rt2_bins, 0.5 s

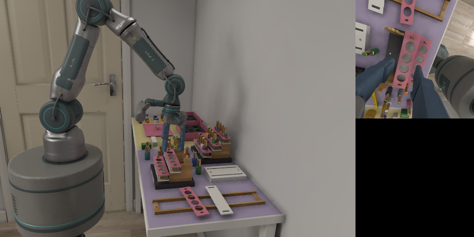R 356 -242 908, -10 4 -99, -92 37 11, 47. Base. Camera -150 -1065 1305, 54 80 -28, 83 -55 3

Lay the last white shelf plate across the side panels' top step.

0 128 127 148 128 128 128 122 128 128 128
